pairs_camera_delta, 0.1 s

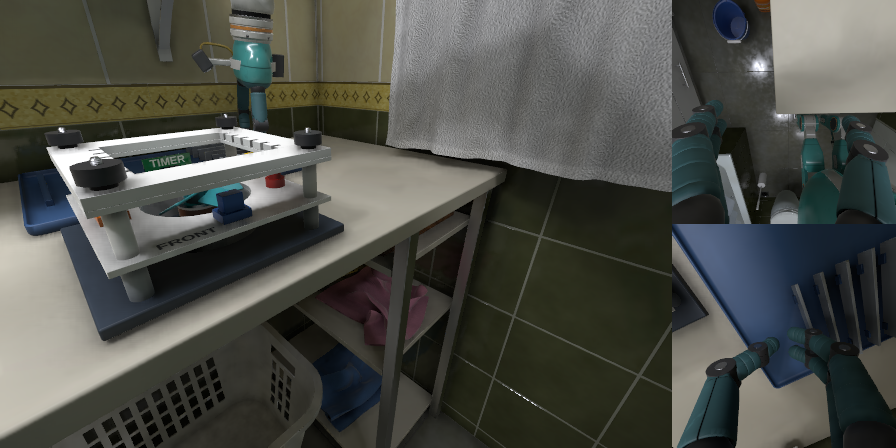R -137 -143 520, -11 84 54, -40 -53 75, 9, tips 0 -14 145, 12 12 147, -12 12 146. L -394 10 -41, 0 90 44, 76 -28 58, 126, tips 0 75 145, 12 -74 147, -12 -74 147. Base. Head -40 26. Camera 894, 0 -90 -44

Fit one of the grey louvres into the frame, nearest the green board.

R: position x=-13 y=-12 z=+28 rotation rx=-1.0 ry=-11.8 rz=-10.1 grip=+1 thumb thumb_x=+0 thumb_y=+0 thumb_z=+0 index index_x=+0 index_y=+0 index_z=+0 middle middle_x=+0 middle_y=+0 middle_z=+0 | L: position x=+0 y=+0 z=+0 | base forward=+0 left=+0 turn_left=+0.0
